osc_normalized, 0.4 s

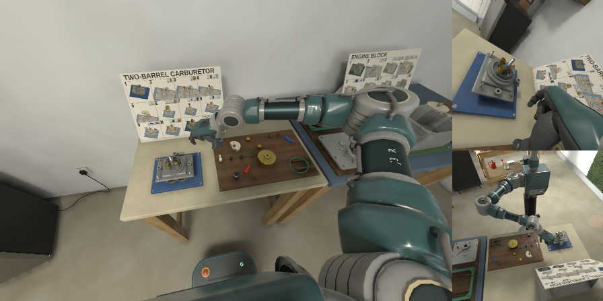R 525 5 91, 12 1 -99, 42 91 6, 45, tips 15 6 124, 15 87 125, 7 44 74, -10 41 66, -22 39 59. Base. Head -10 52. Camera 128 -16 553, 60 -11 -79, -17 -98 0

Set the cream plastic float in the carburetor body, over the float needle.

[0.107, -0.393, -0.107, 0.050, 0.140, -0.430, 0.07, 0.000, 0.000, 0.000, 0.000, 0.000, 0.000, 0.000, 0.000, 0.000, 0.000, 0.000, 0.000, 0.000, 0.000, 0.000, 0.000, 0.000, 0.000, 0.000, 0.000]
